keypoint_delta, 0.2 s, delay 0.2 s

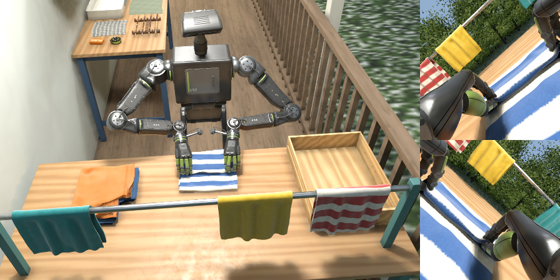R -137 1290 1239, 7 85 -52, 22 -53 -82, 0, tips 16 33 124, 22 49 125, 5 49 127, -13 47 122, -28 49 110. L 48 1289 1249, -3 85 -52, 12 52 84, 0, tips 16 -39 124, 21 -53 126, 8 -52 126, -13 -47 122, -28 -49 109. Base. Camera 2119, -2 66 75, 100 3 0

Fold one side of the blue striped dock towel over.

R498490489496522552504512514t499494501i499518500m498517499r500520500l500518500 L501490487500521554495511514t499513500i500487499m495486499r499479501l500480500 B500500500
